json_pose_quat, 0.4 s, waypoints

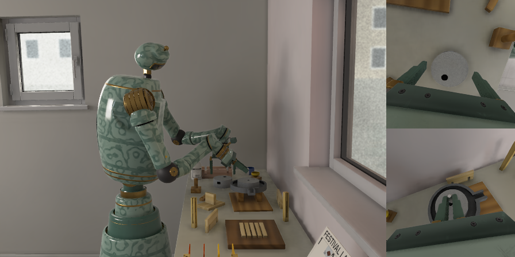R 539 -34 151, 79 -6 -61, -12 -99 -6, 11. L 444 212 78, -2 -18 -98, -100 9 0, 110. Base. Camera 344 -1809 597, -3 99 -14, 100 2 -2
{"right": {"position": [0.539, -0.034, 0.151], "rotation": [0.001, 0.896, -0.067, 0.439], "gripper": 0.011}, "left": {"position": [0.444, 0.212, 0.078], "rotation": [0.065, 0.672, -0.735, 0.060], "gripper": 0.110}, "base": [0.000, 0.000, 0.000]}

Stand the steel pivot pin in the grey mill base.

{"right": {"position": [0.543, -0.018, 0.139], "rotation": [0.015, 0.895, -0.041, 0.443], "gripper": 0.000}, "left": {"rotation": [0.066, 0.673, -0.734, 0.060]}}
